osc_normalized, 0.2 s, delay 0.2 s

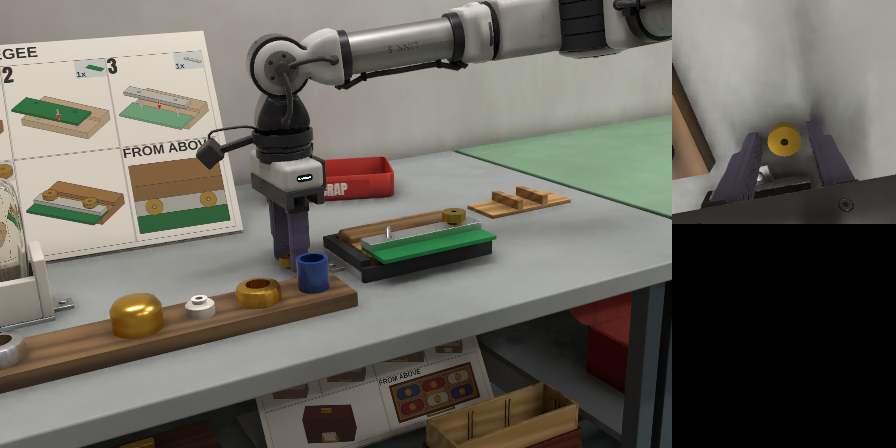R 645 392 816, 0 0 -100, 97 23 0, 42. Base. Camera -200 514 1128, 93 -20 -31, -22 -97 -5

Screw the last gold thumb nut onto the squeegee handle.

[0.000, 0.000, 0.000, 0.000, 0.000, 0.000, 0.71, 0.000, 0.000, 0.000]
